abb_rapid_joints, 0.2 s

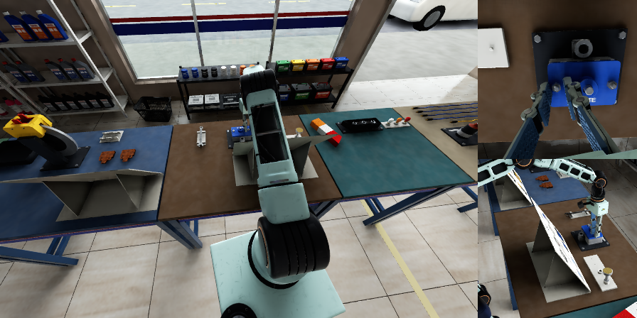R joints 8 66 -12 53 13 63 158, 677 -147 75, -1 0 -100, -6 100 1, 22. Torso joints 417. Camera -9 114 726, 58 -17 -79, -29 -96 0
MoveAbsJ [7.5,65.9,-12.3,53.1,12.9,62.6,158.0], vmax, fine, tool0;
g_MoveTo 22.2;
Set_torso [417.2];

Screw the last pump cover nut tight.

MoveAbsJ [9.9,65.4,-7.5,52.9,8.2,62.7,133.4], vmax, fine, tool0;
